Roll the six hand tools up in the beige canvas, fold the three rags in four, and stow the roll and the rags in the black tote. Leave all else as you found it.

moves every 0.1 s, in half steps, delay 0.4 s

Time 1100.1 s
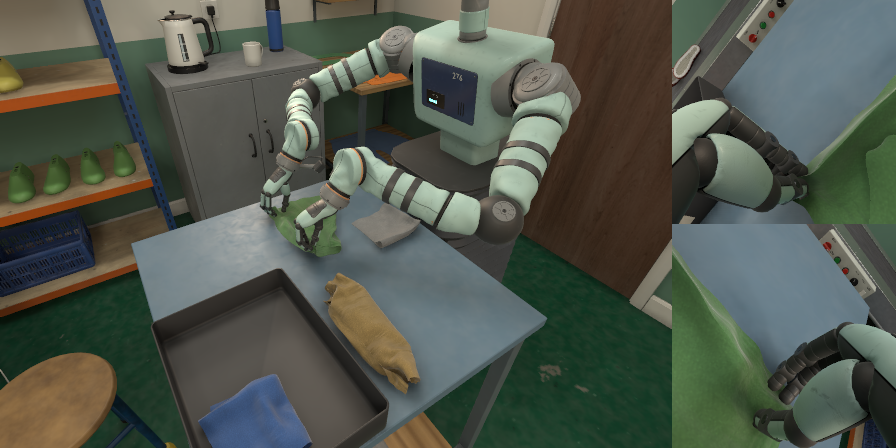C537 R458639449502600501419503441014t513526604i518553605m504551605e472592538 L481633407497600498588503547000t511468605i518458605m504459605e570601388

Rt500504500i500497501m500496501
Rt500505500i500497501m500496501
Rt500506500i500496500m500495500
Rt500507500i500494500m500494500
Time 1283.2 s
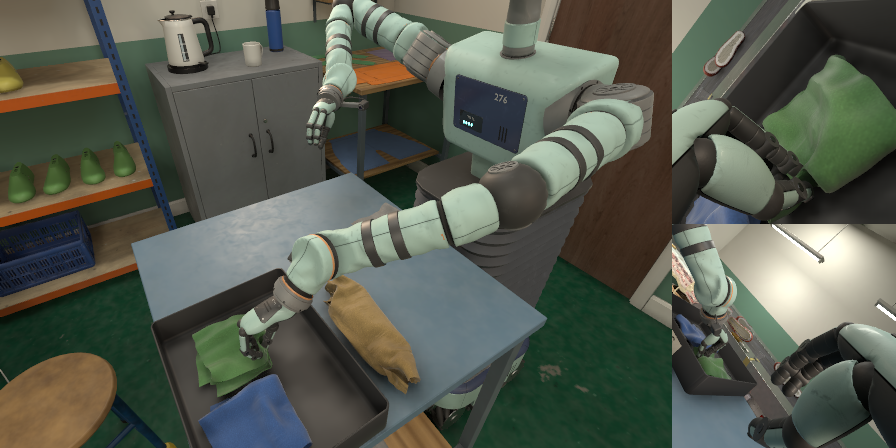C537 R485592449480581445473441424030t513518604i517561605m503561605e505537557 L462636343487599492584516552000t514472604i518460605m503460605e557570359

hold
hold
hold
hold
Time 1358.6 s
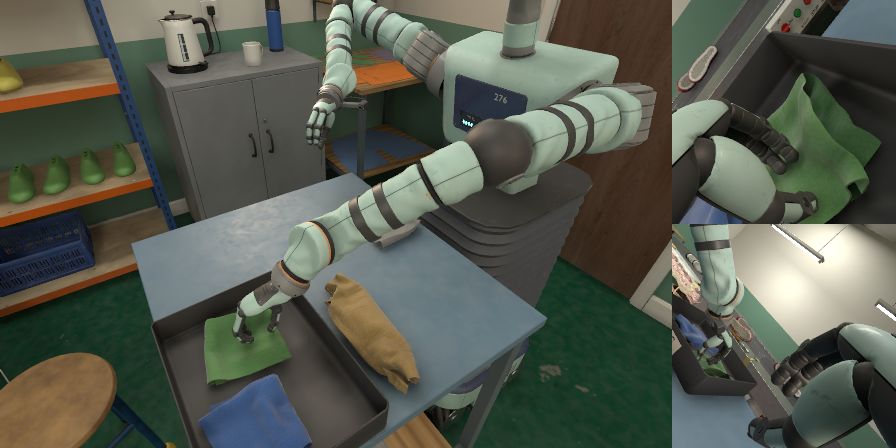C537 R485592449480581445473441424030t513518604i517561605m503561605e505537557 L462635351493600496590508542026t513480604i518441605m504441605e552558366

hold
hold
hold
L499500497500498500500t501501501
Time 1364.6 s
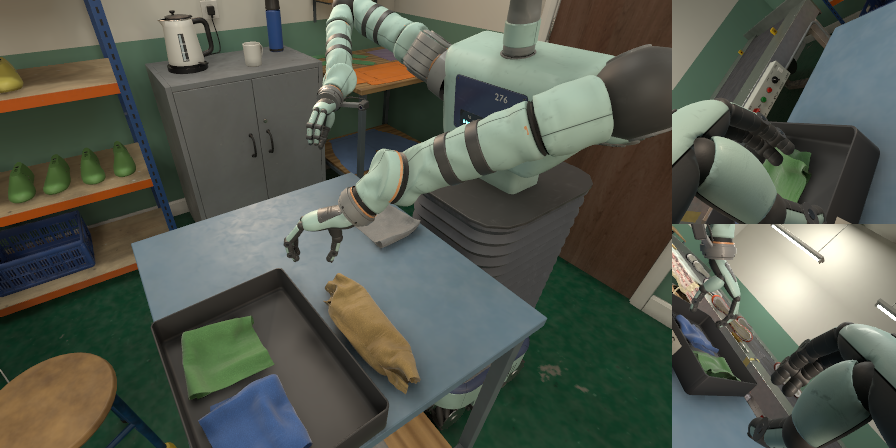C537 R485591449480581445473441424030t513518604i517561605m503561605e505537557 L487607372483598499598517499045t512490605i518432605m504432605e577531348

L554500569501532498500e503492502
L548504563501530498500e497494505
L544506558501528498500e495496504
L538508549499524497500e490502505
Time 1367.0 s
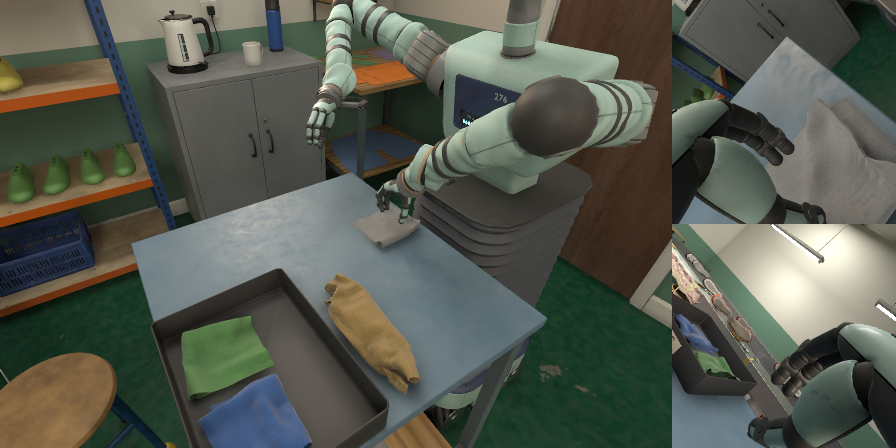C537 R485592449480581445473441424030t513518604i517561605m503561605e505536557 L530630432498600502556503417045t512490605i518432605m504432605e562541357

L503514499
L503512499
L503512499
L503510499
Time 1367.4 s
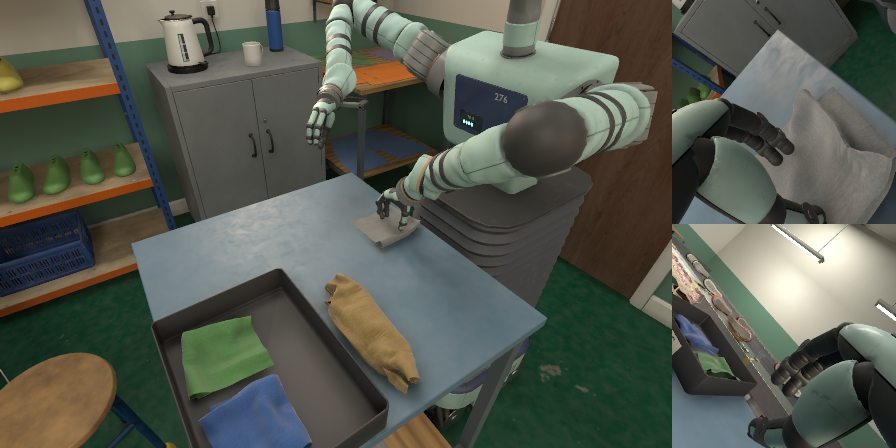C537 R485591449480581445473441424030t513518604i517561605m503561605e505536557 L530636432498600502556503417045t512490605i518432605m504432605e561547356

L503508499t501500500
L503506499
Lt502499500
L501506498
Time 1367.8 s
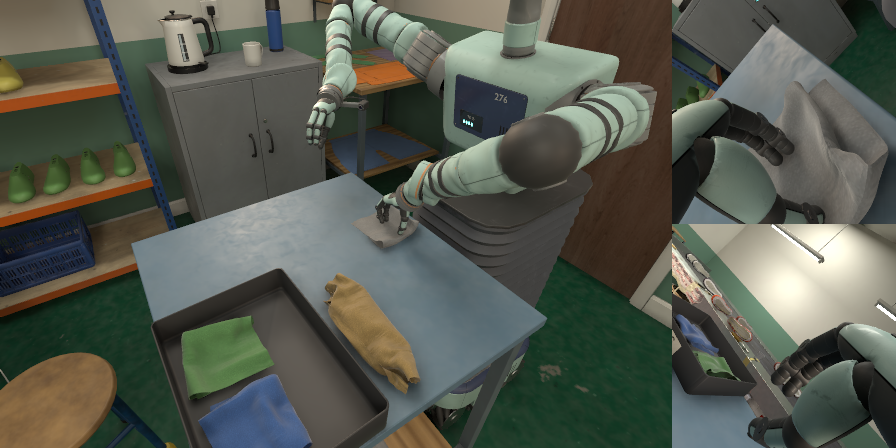C537 R485591449480581445473441424030t513518604i517561605m503561605e505536557 L530639432498600502556503417045t512490605i518432605m504432605e560551355

hold
Lt502497500i500503500m500503500
L503506499t501495500i500505500m500505500
Li500505500m500505500
Li500506500m500505500
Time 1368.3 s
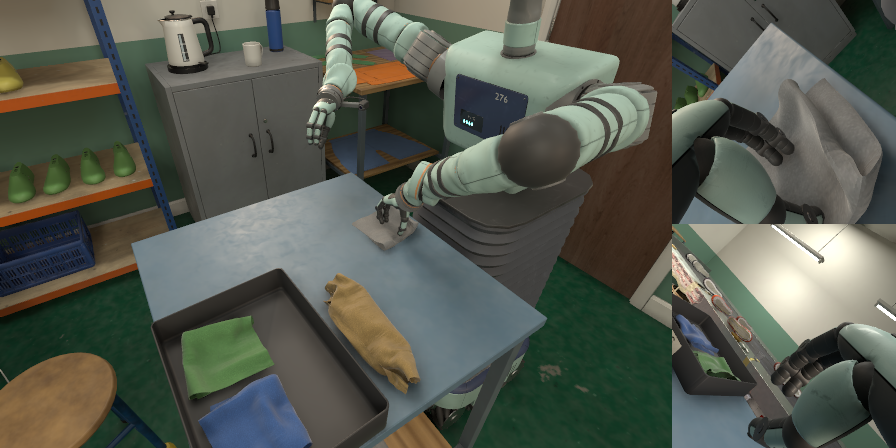C537 R485591449480581445473441424030t513518604i517561605m503561605e505536557 L530639432498600502556503417045t512490604i518432605m504432605e560551356

Lt501495500i500506500m500505500
Li500506500m500505500
Lt501499500i500506500m500505500
Li500507500m500505500
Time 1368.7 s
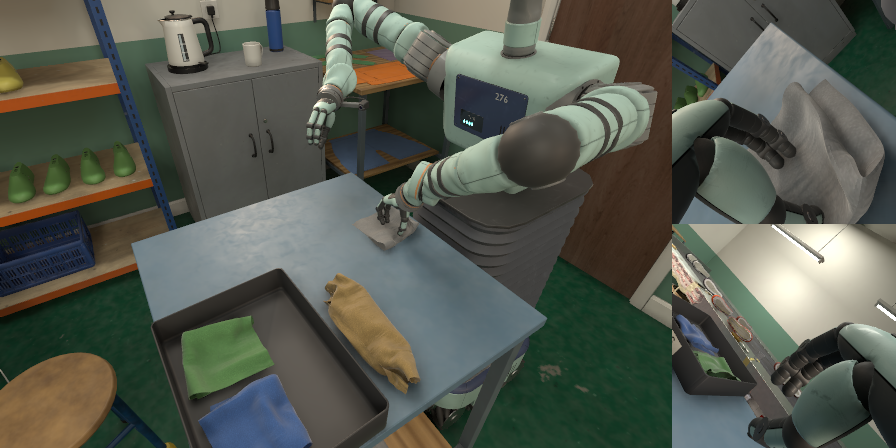C537 R485591449480581445473441424030t513518604i517561605m503561605e505536557 L530639432498600502556503417041t511490604i518436606m504436605e560551356

Li500507500m500505500
Li500508499m500505500
Li500509499m500505500
Li500508499m500506500
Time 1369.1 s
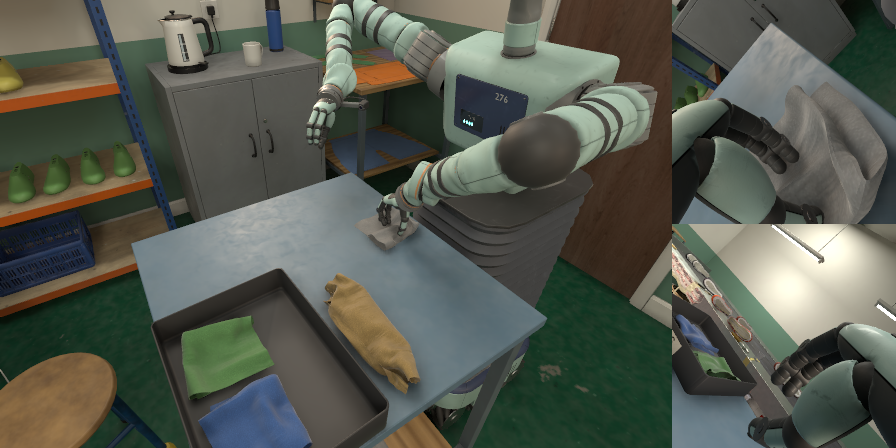C537 R485591449480581445473441424030t513518604i517561605m503561605e505536557 L530639432498600502556503417036t511490604i518442606m504441605e560551356

Li500507499m500505500
Li500502499m500505500
Lm500505500
Lm500505500
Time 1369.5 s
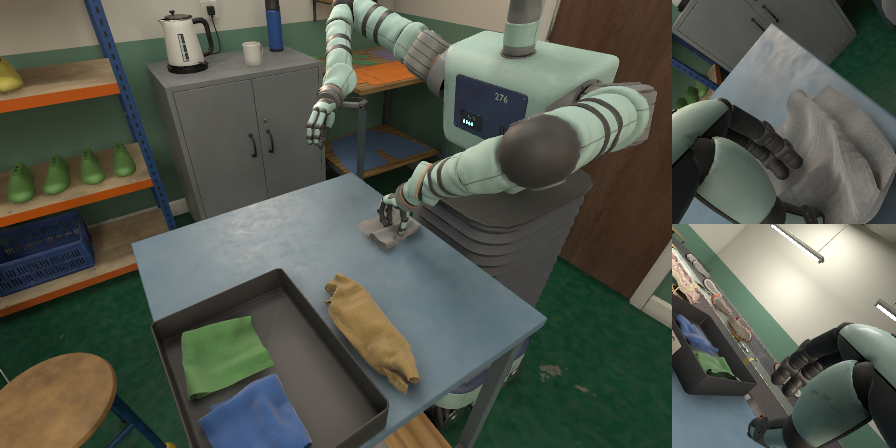C537 R485591450480581445473441424030t513518604i517561605m503561605e505536557 L530639432498600502556503417030t511491604i518449606m504447605e560551356

Lm500505500
Lm500505499
Lt502487499i499504498m500503498
Lt502478497i499510496m500505497
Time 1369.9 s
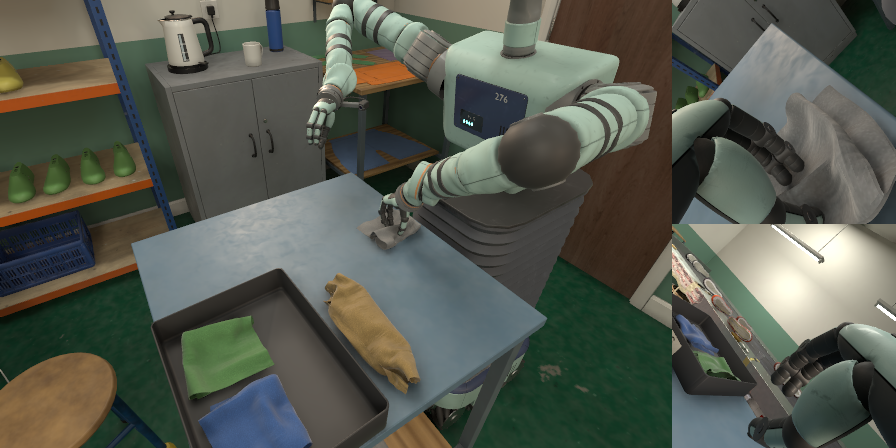C537 R485591450480581445473441424030t513518604i517561605m503561605e505536557 L530639432498600502556503417026t511491604i518451605m504453605e560551356

Lt503471493i499514494m500507496
Lt503475494i499512496
Lt503479494i499510496m501507497
Li499510496m501508497
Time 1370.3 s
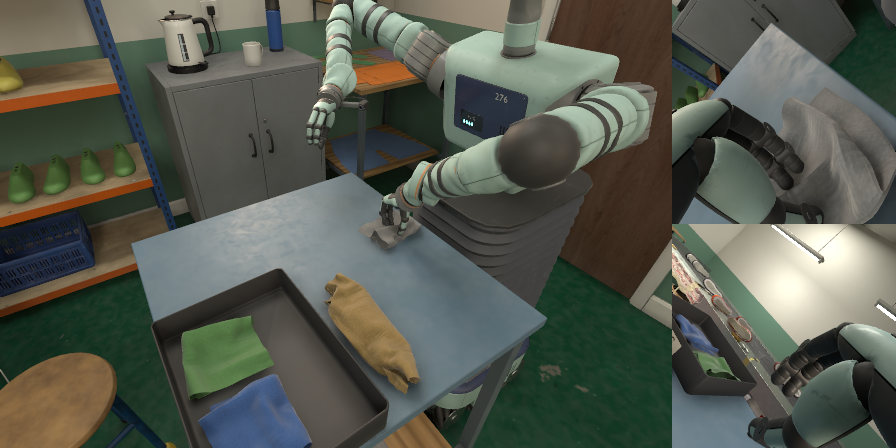C537 R485591449480581445473441424030t513518604i517561605m503561605e505536557 L530639432498600502556503417019t512488604i518454604m504457604e560551356

Lt502478493i500511496m501509497
Li500511496m501509497
Lt502477493i498511496m501509497
Lt502475492i498512495m502509497
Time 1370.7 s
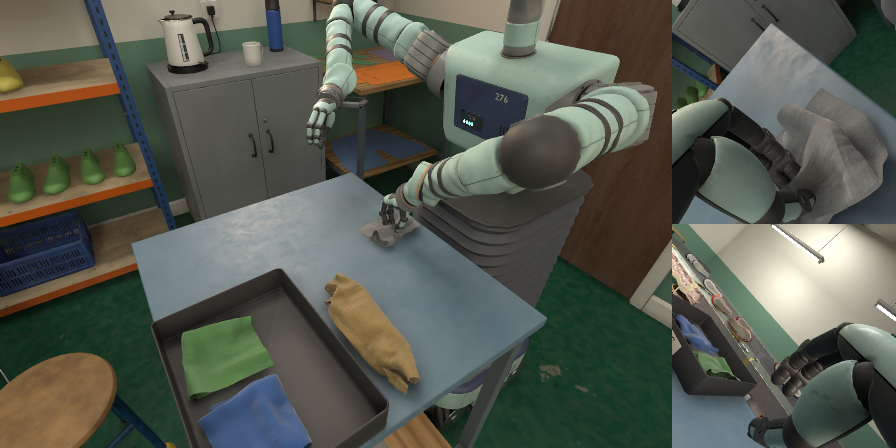C537 R485591449480581444473441424030t513518604i517561605m503561605e505536557 L530639432498600502556503417006t513478603i516460602m504459604e560552356

Li499513494
Lt502475491i499513493
Lt502474491i498514492m501508495
hold
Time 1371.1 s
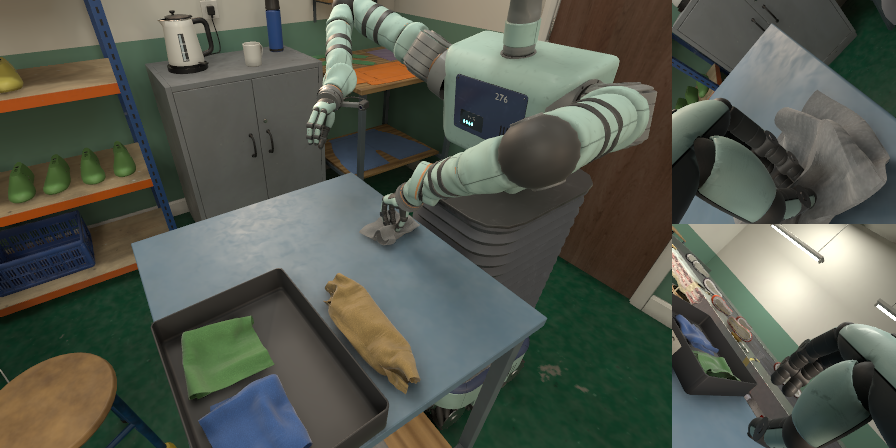C537 R485591450480581444473441424030t513518604i517561605m503561605e505536557 L530639432498600502556503417002t514477604i517463604m504462605e560551356

hold
Lt502473490
hold
hold
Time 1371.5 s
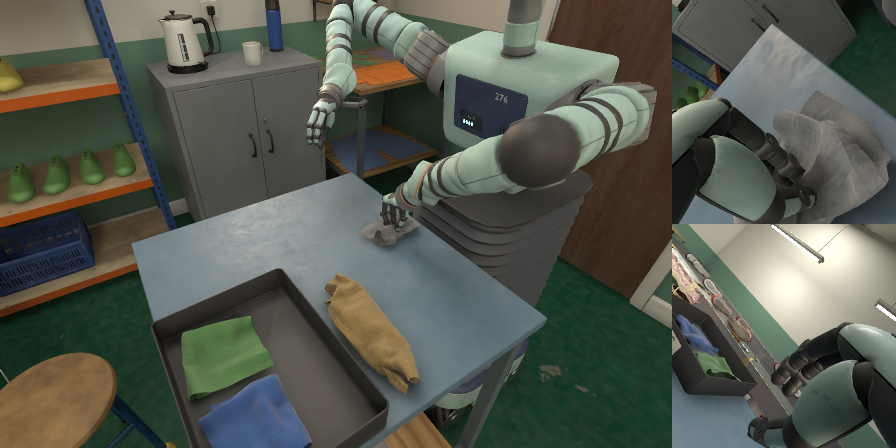C537 R485591450480581444473441424030t513518604i517561605m503561605e505536557 L530639432498600502556503417002t514477604i518463604m504463605e560551356

hold
hold
L504506498
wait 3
L504498498
L504492498
L501486498502500501500
L503480499
L506478499503500502500
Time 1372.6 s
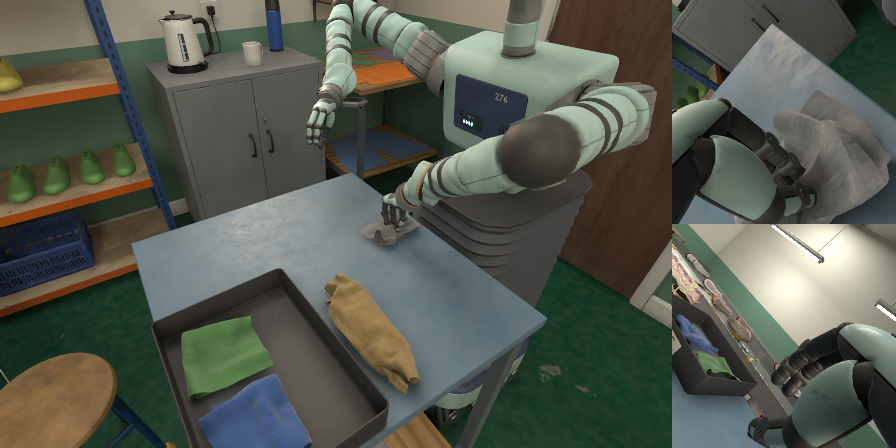C537 R485591449480581445473441424030t513518604i517561605m503561605e505536557 L530639432498600502556503417002t514477604i518463604m504462605e560551356

L503478499
L503480499
L503480499502500501500
L503480499
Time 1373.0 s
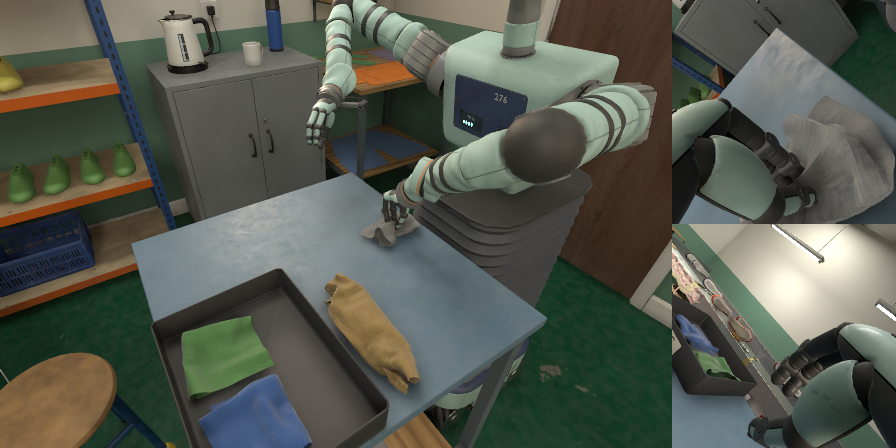C537 R485591449480581445473441424030t513518604i517561605m503561605e505536557 L530636432497600503556504417001t514477604i518463604m504462605e561549355

L504484498502500501500
L503490499
hold
hold
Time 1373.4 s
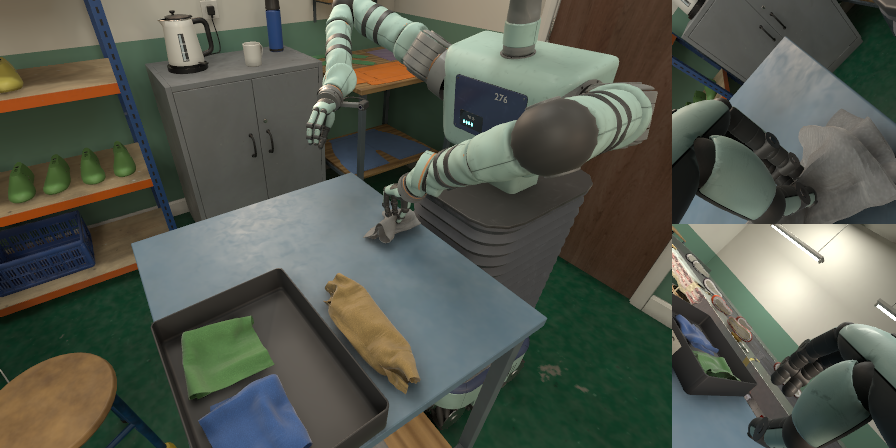C537 R485591449480581444473441424030t513518604i517561605m503561605e505536557 L530631432496600505556506417001t514477604i518463604m504462605e562546354

hold
hold
hold
L501498498
hold
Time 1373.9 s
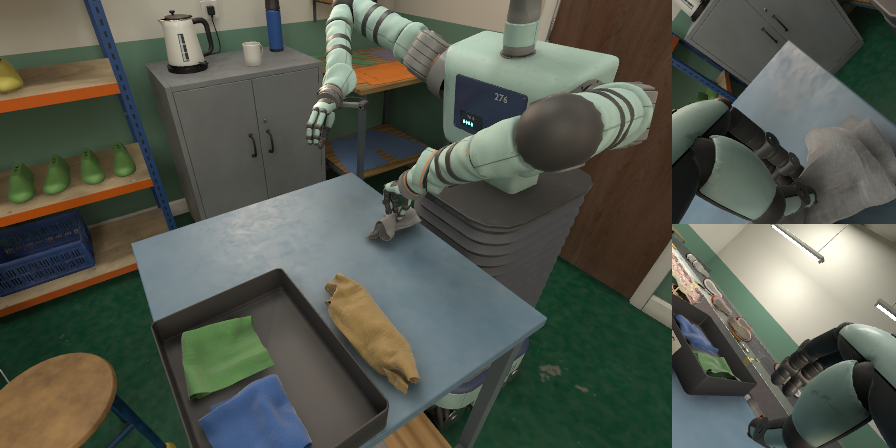C537 R485591449480581445473441424030t513518604i517561605m503561605e505536557 L530630432496600505556506417001t514477604i518463604m504462605e563544354

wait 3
L504488498
L504478493502498501500
L505468489503496502500
L504460486505496503500
L502458485504496505500
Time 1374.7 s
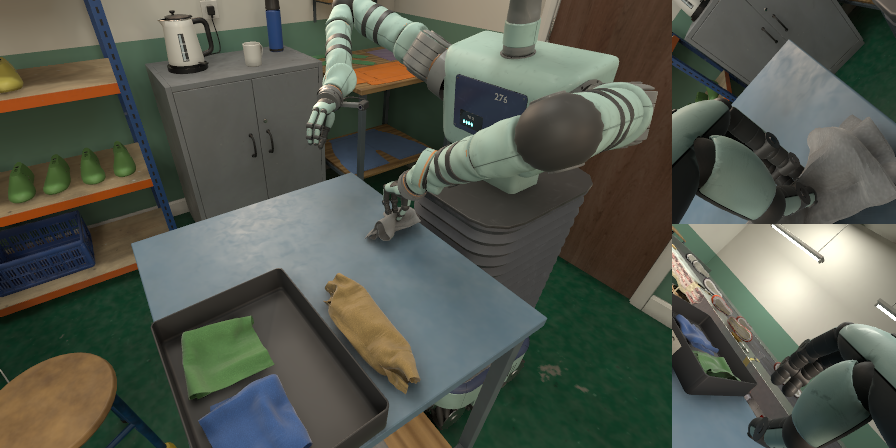C537 R485591449480581445473441424030t513518604i517561605m503561605e505536557 L530630432496600505556506417001t514477604i518463604m504462605e563543354

L502458485502496504500
L501458484503494502500
L501462484503492502500
L498466477503490502500
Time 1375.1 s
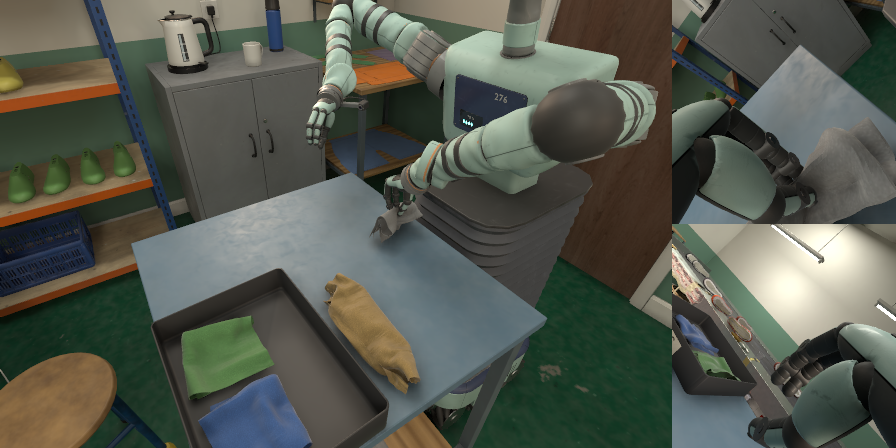C537 R485591449480581444473441424030t513518604i517561605m503561605e505536557 L530624430495600507558509419001t514476604i518463604m504462605e567540352

L495470471503486502500e530476490
L488474462502480504500
L484478454502476504500
L482480449502474504500
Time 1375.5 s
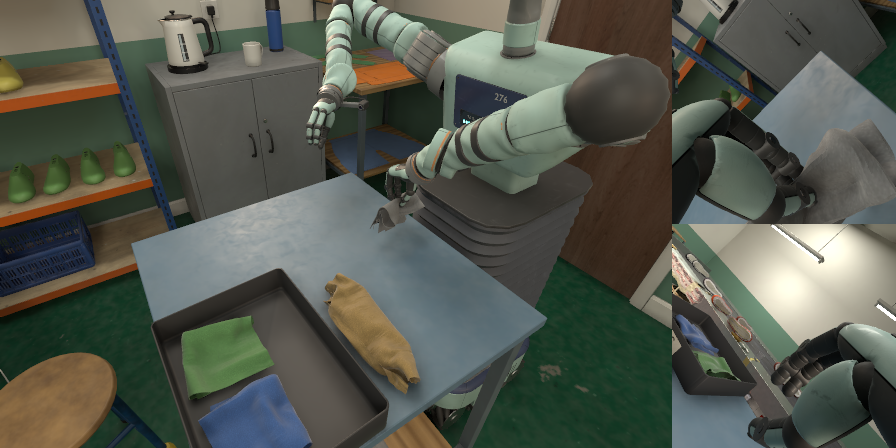C537 R485591449480581444473441424030t513518604i517561605m503561605e505536557 L530615426492599509561512422001t514476604i518462604m504462605e573533349

L481480448501472503500
L481482448501470503500
L480482450501470506500
L480482450501472506500
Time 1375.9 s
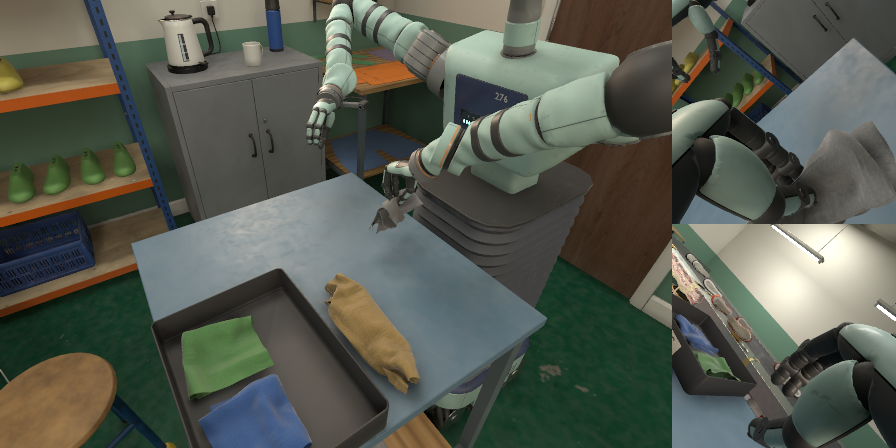C537 R485591449480581444473441424030t513518604i517561605m503561605e505536557 L527610418488599510571516432001t514476604i518462604m504462605e581530346

L481482448502472504500
L482482449502472504500
L481480448501470503500
L480482450501470503500
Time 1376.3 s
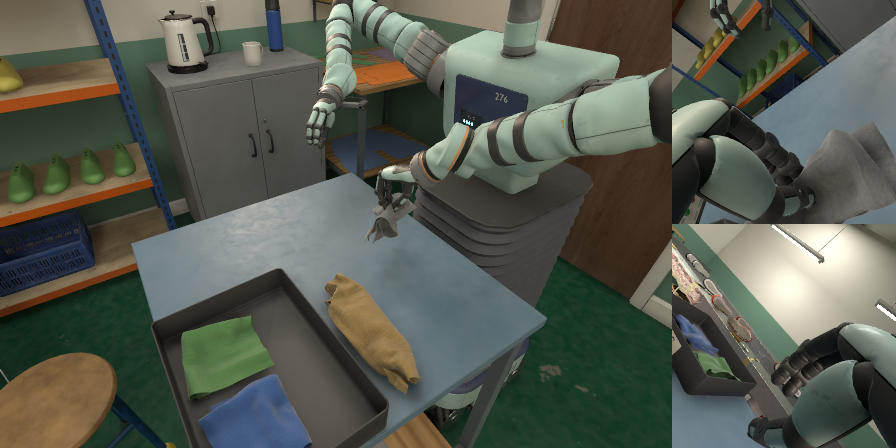C537 R485591449480581445473441424030t513518604i517561605m503561605e505536557 L521606407484598508584518449001t513476604i518463604m504462605e589531341

L479484451501472503500
L475486449501474503500
L471488449501474503500e499496502
L468494449501474503500
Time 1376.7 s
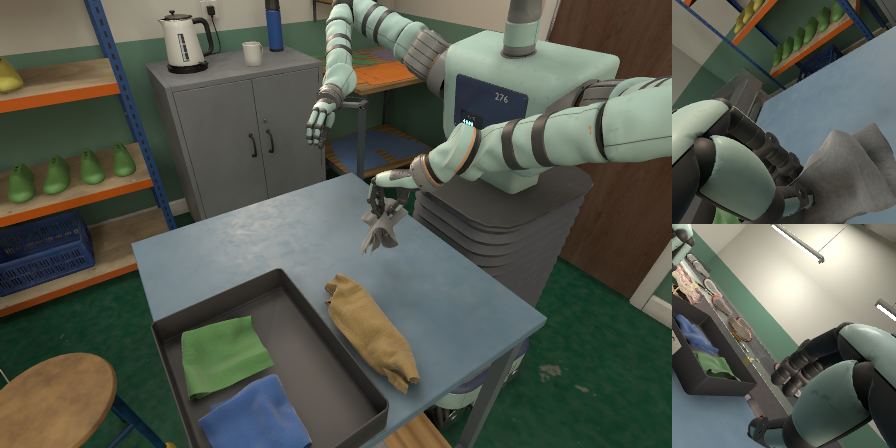C537 R485591449480581445473441424030t513518604i517561605m503561605e505536557 L516602393479598505594521472001t512476604i518463604m504462606e596532338

L463498449500476500500
L462500448498476499500
L463500449498476499500
L462500448500476500500
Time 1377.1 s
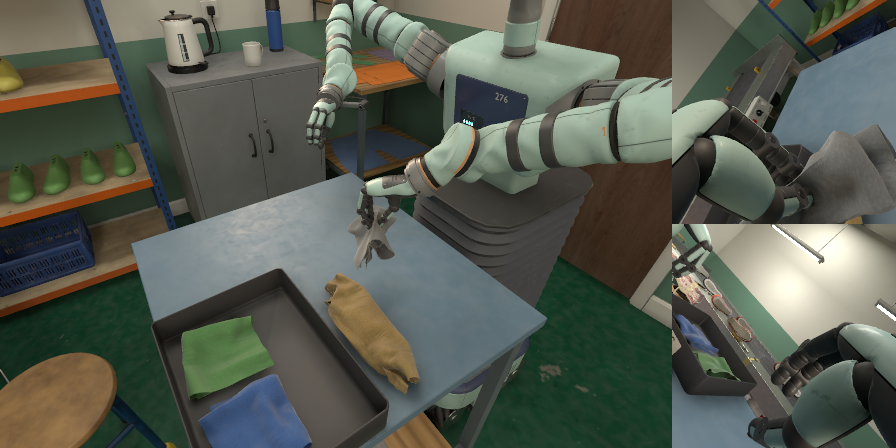C537 R485591449480581445473441424030t513518604i517561605m503561605e505536557 L511600383477597503597523489002t512476604i518463604m504462606e596531338

L461500450500478500500
L462500448500476500500e472500511
L463500449498476499500
L462500451498476499500
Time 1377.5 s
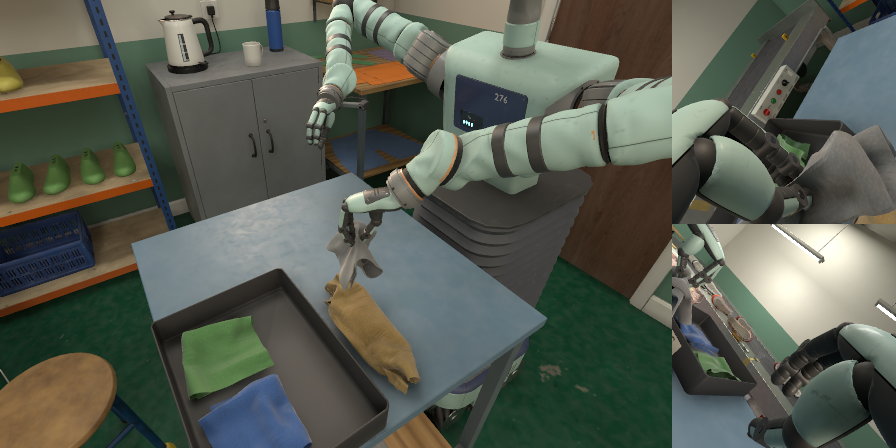C537 R485591449480581445473441424030t513518604i517561605m503561605e505537557 L502600372478598498597522507002t511476604i518463604m504461606e593532339

L461500450500476500500
L462500448500478500500
L462500451498478499500
L467504458498482499500
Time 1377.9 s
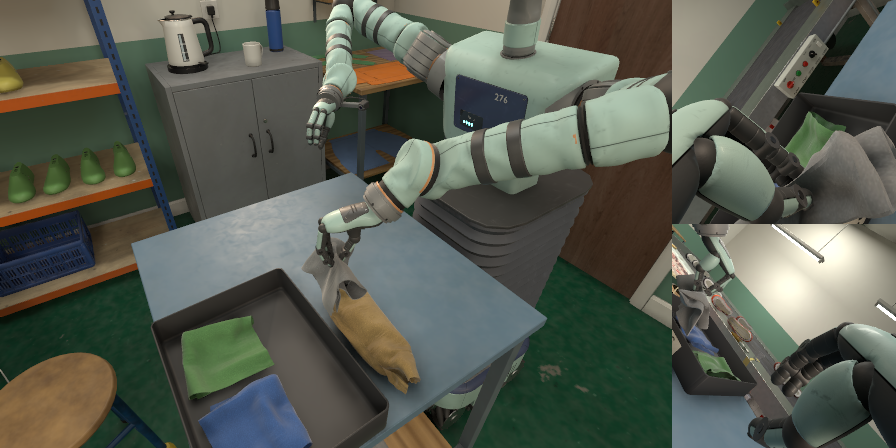C537 R485591449480581445473441424030t513518604i517561605m503561605e505537557 L492601358480598494594521527002t511476604i518463604m504461606e585533342

L473508467500486500500
L478512475500490500500e473514514
L481514481500492500500
L482518484500494500500
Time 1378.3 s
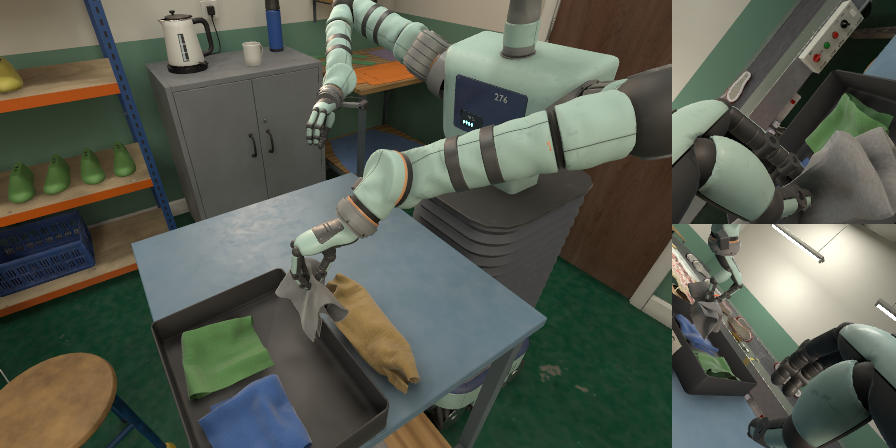C537 R485591449480581445473441424030t513518604i517561605m503561605e505537557 L484602348482598492589520541002t511476604i518463604m504461606e580535344

L485520483500496500500
L486522484500496500500
L484522488
L484524488501498498500
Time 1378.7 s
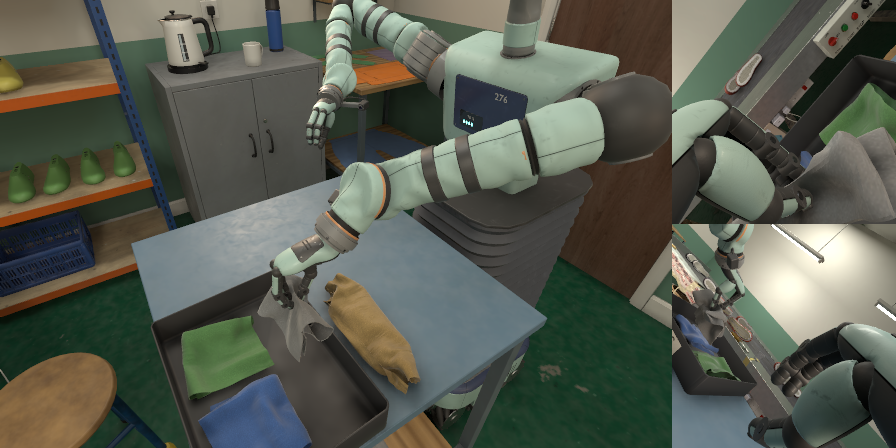C537 R485591449480581445473441424030t513518604i517561605m503561605e505536557 L478605342484598491586519548002t510476604i518463604m504461606e574538347

L484524488501496498500
L489518488
L491512492500498500500
hold
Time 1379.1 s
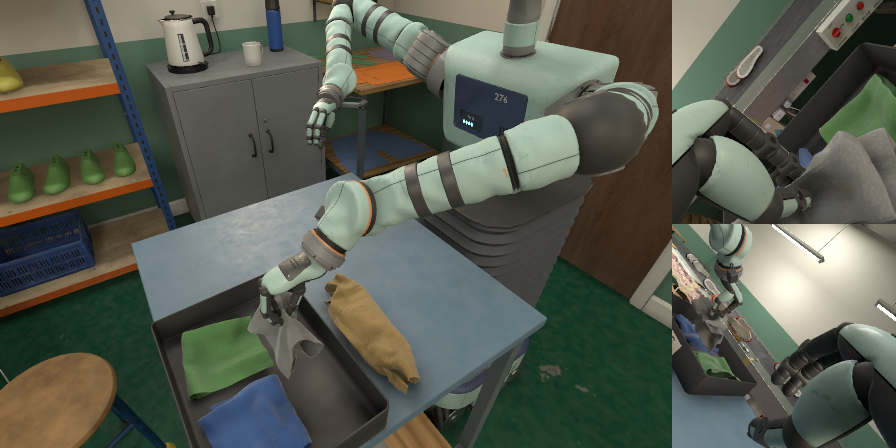C537 R485592449480581445473441424030t513518604i517561605m503561605e505536557 L474611339485598491584518550002t510476604i518463604m504461606e569543349

hold
hold
hold
hold
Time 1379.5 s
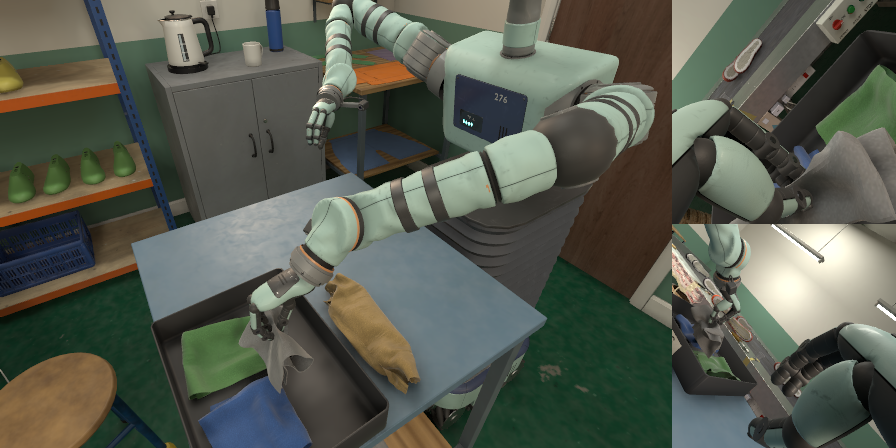C537 R485592449480581445473441424030t513518604i517561605m503561605e505536557 L470616336486599491584517552002t510476604i518463604m504461606e566548351

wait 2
L501496498498500503500
L498496496496500507500
L496498495494500510500
L493498493492500514500
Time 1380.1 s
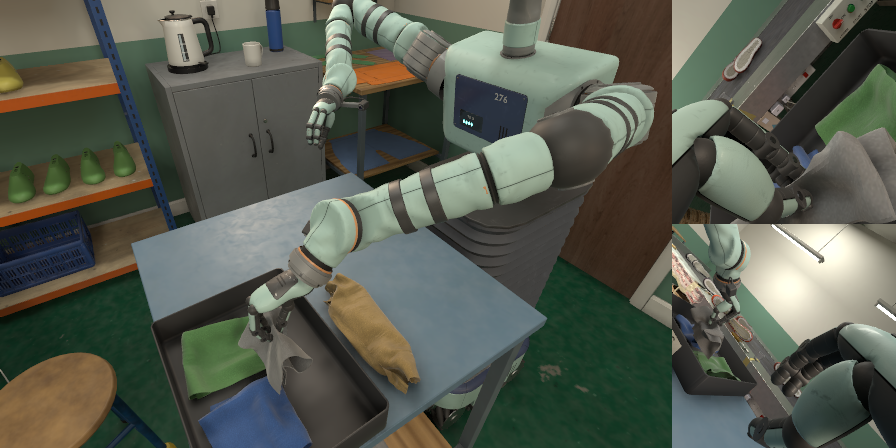C537 R485592449480581445473441424030t513518604i517561605m503561605e505536557 L470616336486599491584517552002t510476604i518463604m504461606e565548351

L491496492490500515500e497512501
L493496493490500515500e494512501
L493498493490500515500
L491498492490500515500
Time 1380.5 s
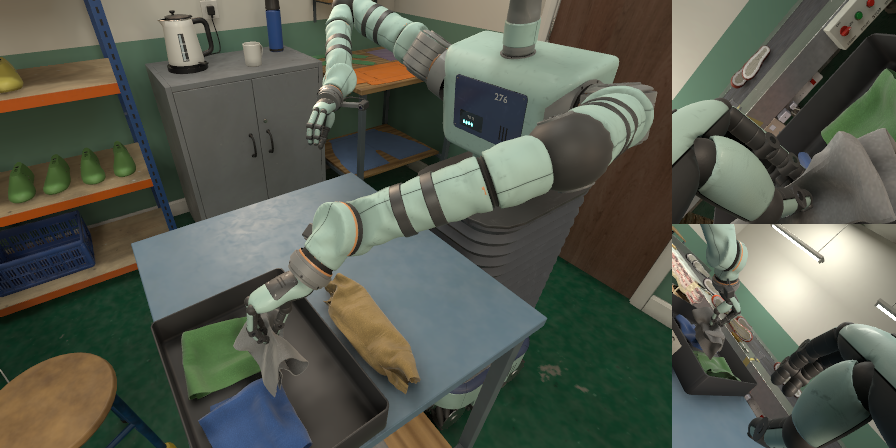C537 R485591449480581445473441424030t513518604i517561605m503561605e505536557 L468616335479597486582525551002t510476604i518463604m504461606e566549350

L490498494493500515500
L493498493493500515500
L491498492490498515500
L491498492490498515500
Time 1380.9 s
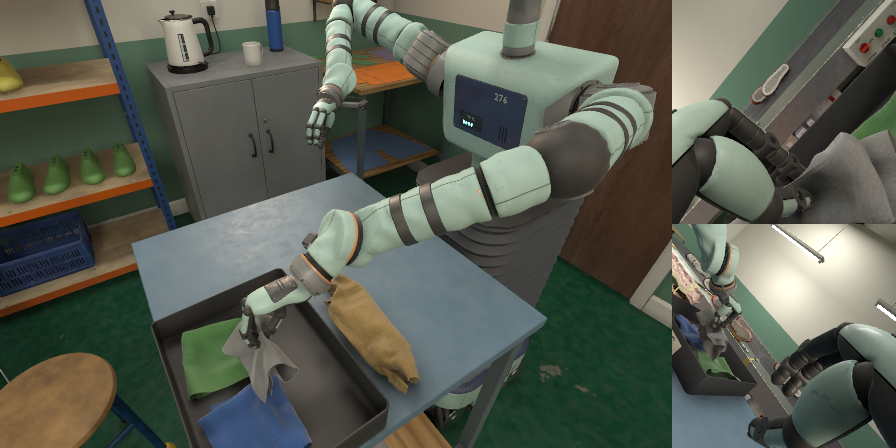C537 R485591449480581445473441424030t513518604i517561605m503561605e505537557 L465616333468593479579538549002t510476604i518463604m504461606e566553350

L493498493490500515500t505474491
L492496495490500515500
L490498494490500515500
L491498492490500515500
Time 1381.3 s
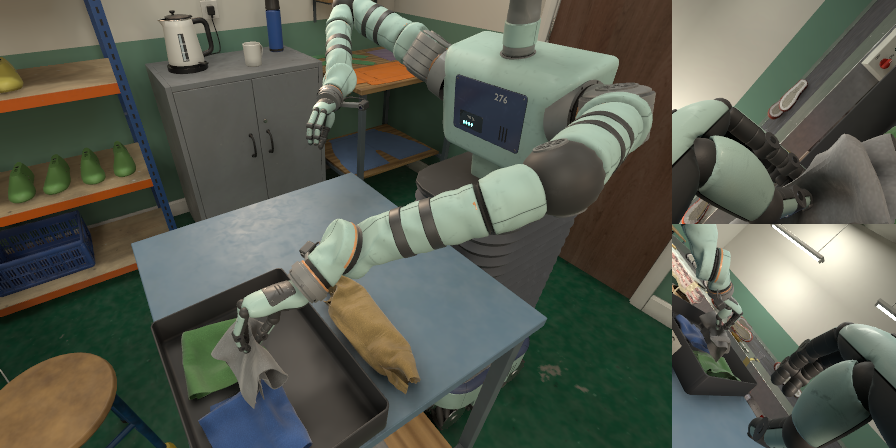C537 R485591449480581445473441424030t513518604i517561605m503561605e505537557 L463616331460588474574548547002t510476604i518463604m504461606e566557349

L491498492490500515500
L493498493490500515500t505474490
L495502497493500512500
L499508497496500510500
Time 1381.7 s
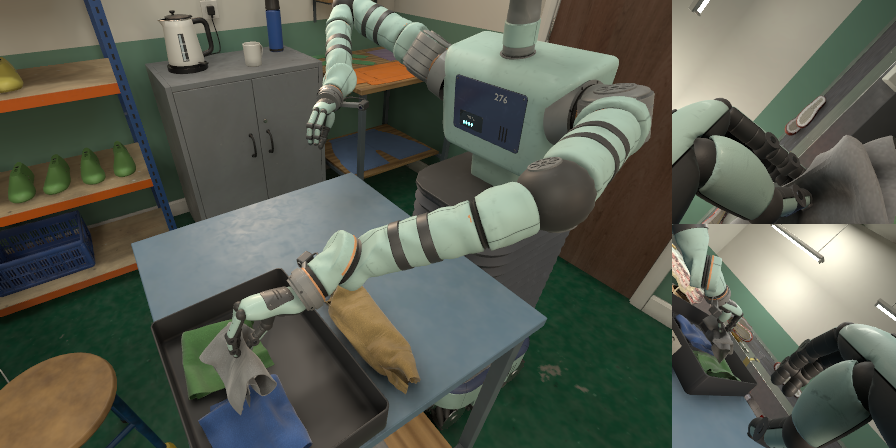C537 R485591449480581445473441424030t513518604i517561605m503561605e505537557 L460616330451581468569559543001t510476604i518463604m504460606e566563349

L506514501e496514507
L511516505
L512518507501500498500
L513522506
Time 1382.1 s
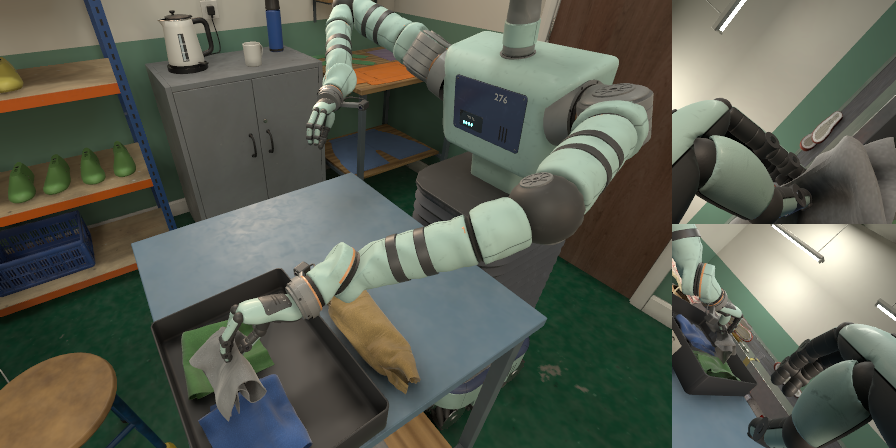C537 R485591449480581445473441424030t513518604i517561605m503561605e505537557 L458616328443574464563567539001t510475604i518463604m504460606e565569350

L513520506502500497500
L512516507503500495500
L514514508504500493500
L516512508505500492500
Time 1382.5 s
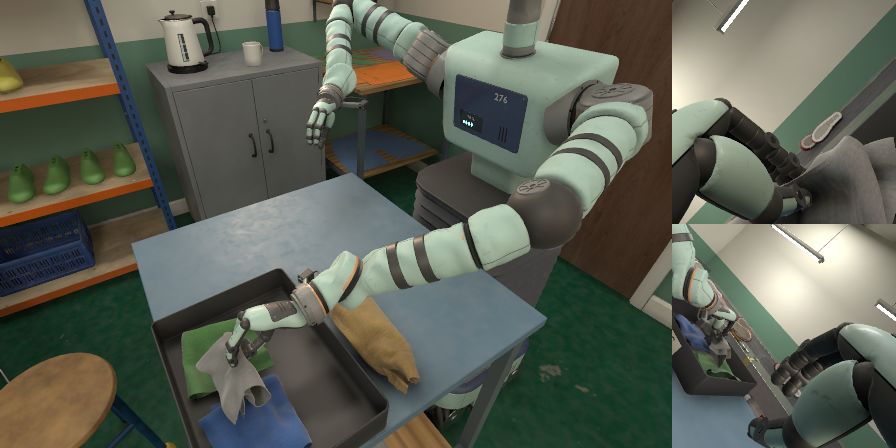C537 R485591449480581445473441424030t513518604i517561605m503561605e505537557 L459621329443574464562567539001t510475604i518463604m504460606e566571350

L515508507506500490500
L515508507506500490500
L515508507505500492500
L515508507505500492500
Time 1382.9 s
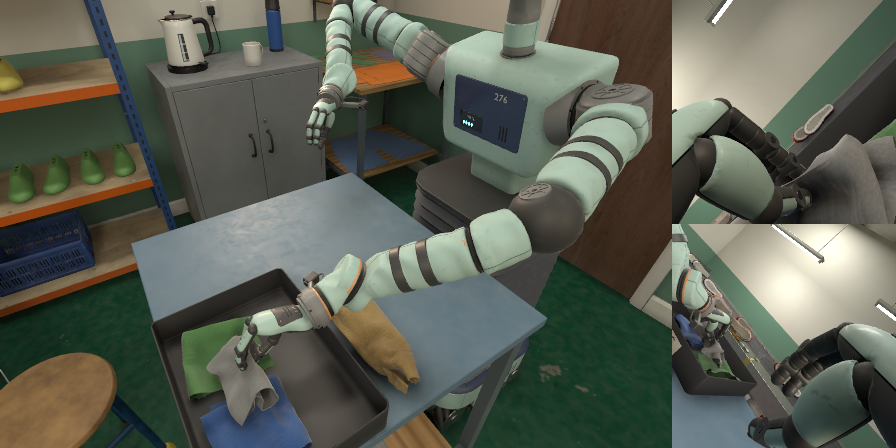C537 R485592449480581445473441424030t513518604i517561605m503561605e505537557 L462626331446577466565564541001t510475604i518463604m504460606e566573350

L513506506505500492500
L510504506504500493500
L507502504503500495500
L504498500
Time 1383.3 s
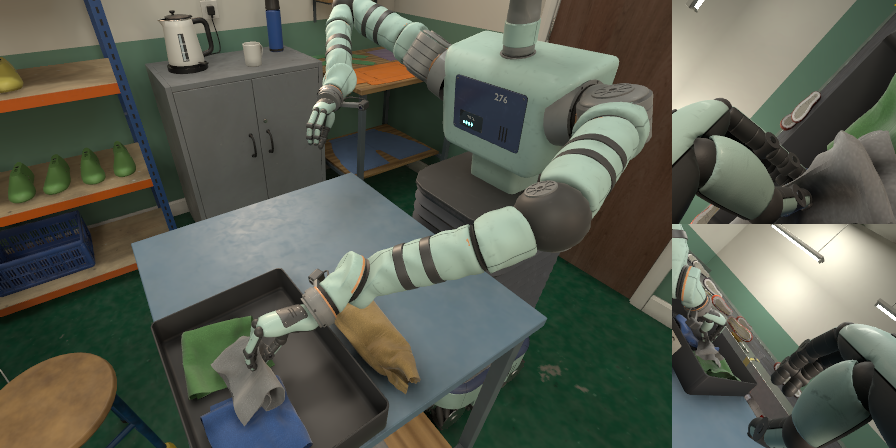C537 R485591449480581445473441424030t513518604i517561605m503561605e505537557 L464628332452582469570557544001t510476604i518463604m504460606e567571349

hold
hold
hold
L506498501501500498500
